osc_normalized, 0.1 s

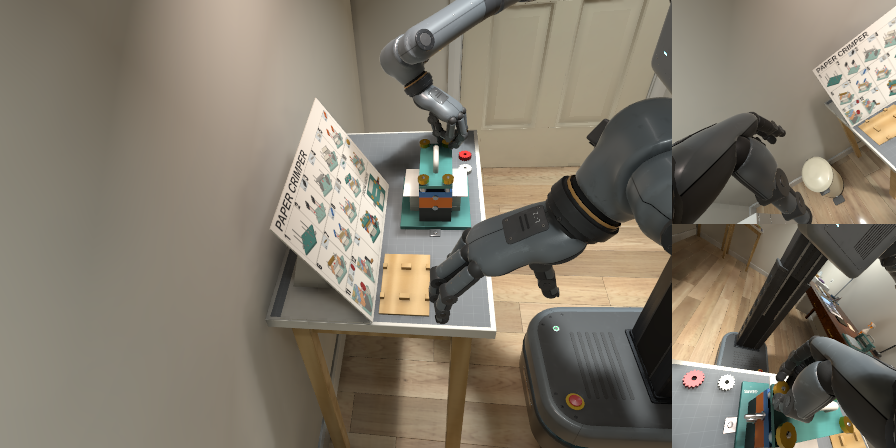R 490 -178 942, -2 0 -100, -85 52 2, 15, tips 16 31 123, 25 62 123, 6 63 124, -13 40 64. L 479 427 1158, 0 0 -100, -100 -1 0, 96, tips 17 13 122, 29 -106 123, 6 -107 125, -18 -107 121. Base. Camera 563 774 1609, 17 -70 -69, -99 -10 -14

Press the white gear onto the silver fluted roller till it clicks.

[-0.001, 0.002, 0.002, 0.006, -0.006, -0.095, 1.00, 0.000, 0.000, 0.000, 0.000, 0.000, 0.000, 0.000, 0.000, 0.000, 0.000, 0.000, -0.006, 0.000, 0.000, 0.000, 0.000, 0.000, 0.000, -1.00, 0.000, 0.000, 0.000, 0.000, 0.000, 0.000, 0.000, 0.000, 0.000, 0.000, 0.000, 0.000, 0.000, 0.000, 0.000]
